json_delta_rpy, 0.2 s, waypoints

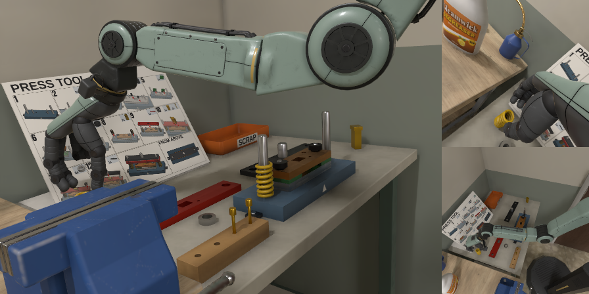R 351 637 87, 0 0 -100, 39 92 0, 44, tips 19 25 149, 31 87 150, 8 88 150, -13 49 80. Base. Camera -358 383 306, 97 0 -24, -2 -100 -8

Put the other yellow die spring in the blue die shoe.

{"arm": {"position": {"x": 0.0, "y": 0.6, "z": -28.8}, "rotation": {"roll": 0.2, "pitch": -0.1, "yaw": 0.0}, "thumb": {"thumb_x": -0.3, "thumb_y": 0.0, "thumb_z": 0.0}, "ring": {"ring_x": 0.0, "ring_y": -0.6, "ring_z": -0.6}}, "base": {"forward": 0.2, "left": 0.0, "turn_left": 0.0}}
